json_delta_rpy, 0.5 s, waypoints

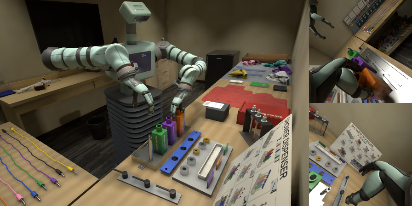R 565 -332 281, 0 1 -100, 100 8 0, 67, tips 13 0 105, 20 79 105, 6 79 106. L 497 -86 141, -2 1 -100, -25 97 2, 45, tips 13 -7 105, 20 -64 105, 6 -64 105. Base. Camera 1030 -656 544, -71 58 -40, 65 76 -6

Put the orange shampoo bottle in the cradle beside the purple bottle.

{"right": {"position": {"x": 0.1, "y": -0.4, "z": -0.2}, "grip": 0.82, "thumb": {"thumb_x": 0.1, "thumb_y": 0.4, "thumb_z": 0.0}, "index": {"index_x": -0.1, "index_y": 0.3, "index_z": -0.1}, "middle": {"middle_x": 0.0, "middle_y": 0.2, "middle_z": 0.0}}, "left": {"position": {"x": 0.2, "y": 0.1, "z": -10.0}, "grip": 0.37, "thumb": {"thumb_x": 2.0, "thumb_y": -22.0, "thumb_z": -3.0}, "index": {"index_x": -1.1, "index_y": 11.2, "index_z": -1.9}, "middle": {"middle_x": -0.4, "middle_y": 10.3, "middle_z": -2.8}}}
